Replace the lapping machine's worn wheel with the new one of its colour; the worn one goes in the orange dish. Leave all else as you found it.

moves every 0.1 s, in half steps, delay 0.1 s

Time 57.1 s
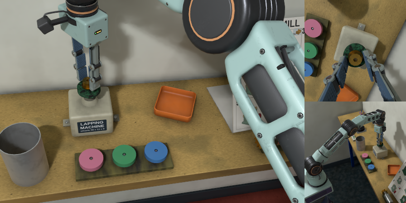C545 R471631401500600500436500577037e528545336

R500500500500610500500
R500500500500608500500
R500500500500608500500
R500500500500608500500
R500500498500610500500
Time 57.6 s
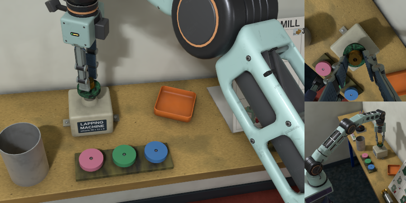C545 R471631401500600500543500590037e523544333

R500500500500608500500
R500500500500608500500
R500500500500608500500
R500500500500608500500
R500500500500610500500
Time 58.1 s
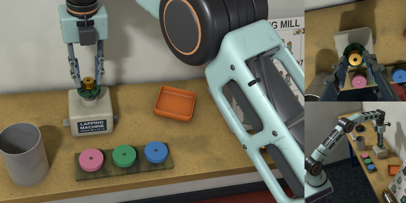C545 R471631401500600500600500509037e520544330

R500502500500608500500
R500500500500608500500
R500500500500610500500
R500500500500608500500
R500500500500608500500
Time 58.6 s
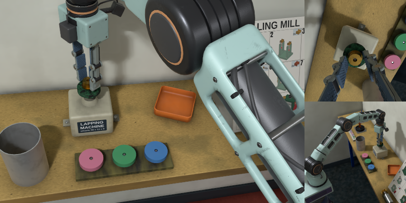C545 R471631401500600500558500419037e516545328

R500498500500608500500
R500500500500610502500
R500500500502610500500
R500500500500602500500
R500500500500572500500
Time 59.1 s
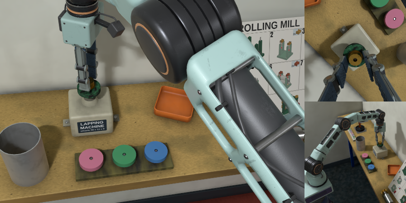C545 R471631401500600500470500405037e513545325

R502500502500540500500
R500500500500514500500
hold
R500502500500500500500
R500502500500500500478
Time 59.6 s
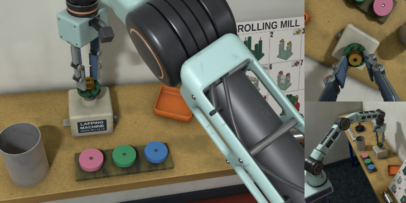C545 R471631401500600500445500416037e511546325

hold
hold
hold
hold
hold
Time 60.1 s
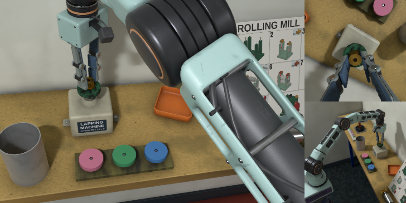C545 R471631401500600500445500416027e511546325

hold
hold
R500498500500454500500
R500498500500408500500
R500498500500392500500
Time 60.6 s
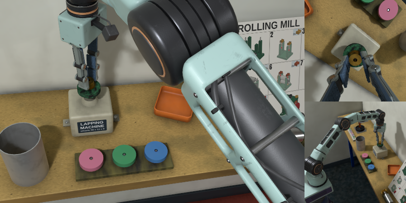C545 R471631401500600500467500406027e512545325

R500498500500392500500
R500500500500392500500
R500500500500392500500
R500500500502392500500
R500500500502390500500
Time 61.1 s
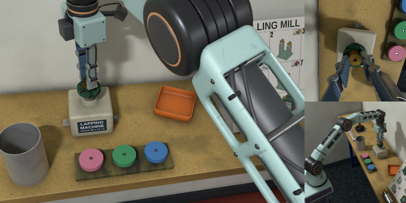C545 R471631401500600500572500431027e517544328

R500500500500392500500
R500500500500392500500
R500500500500392500500
R500500500500390500500
R500500500500392500500
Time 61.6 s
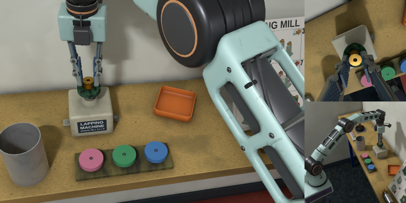C545 R471631401500600500599500517027e520544330

R500500500500392500500
R500500500500392500500
R500500500500390500500
R500500500500390500500
R500500500500390500500
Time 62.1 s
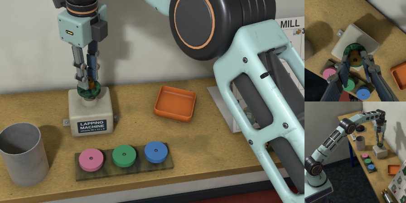C545 R471631401500600500536500593027e523544333

R500500500500390500500
R500500500500390500500
R500500500500392500500
R500500500500392500500
R500500500500392500500
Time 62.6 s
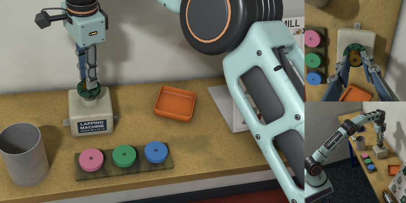C545 R471631402500600500438500578027e527545336

R500500500500392500500
R500500500500392500500
R500500500500396500500
R500500500500426500500
R500500500500462500510
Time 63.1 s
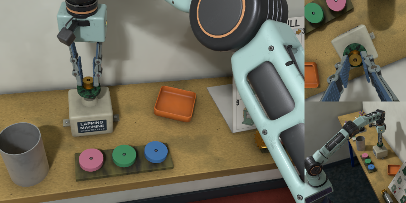C545 R471631402500600500401500488027e531547339

R500500500500484500500
hold
hold
hold
hold
R500500500500546500500
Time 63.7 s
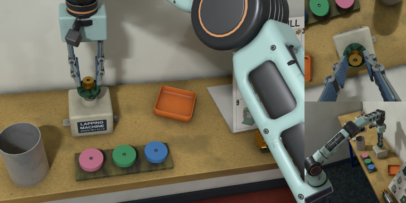C545 R471631402500600500402500481037e531547339

R500500500500592500500
R500498498500608500500
R500498500500608500500
R500500500500610500500
R500502500500610500500
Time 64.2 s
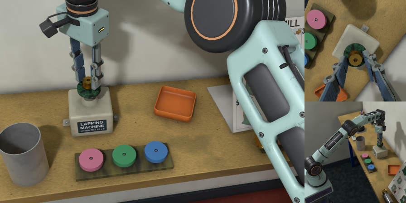C545 R471630402500600500429500570037e528545336

R500500500500608500500
R500500500500608500500
R500500500500608500500
R500500500500608500500
R500498500500608500500
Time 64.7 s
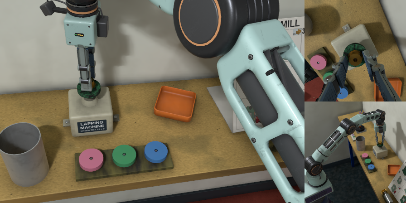C545 R471631401500600500523500597037e524544333

R500500500500610500500
R500500500500610500500
R500500500500606500500
R500500500500608500500
R500500500500608500500
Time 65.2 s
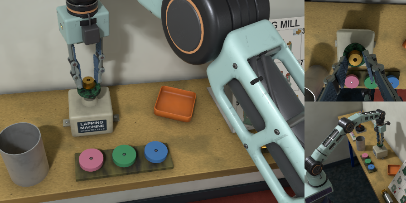C545 R471631401500600500592500539037e521544331

R500500500500608500500
R500500500500608500500
R500500500500608500500
R500500500500608500500
R502500500500608500500
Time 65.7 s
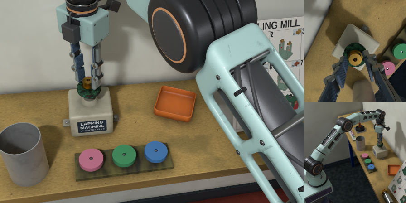C545 R471631401500600500580500441037e517544329

R500500500500608500500
R500500500500610500500
R500500500500610500500
R500500500500608500500
R500500500502602500500
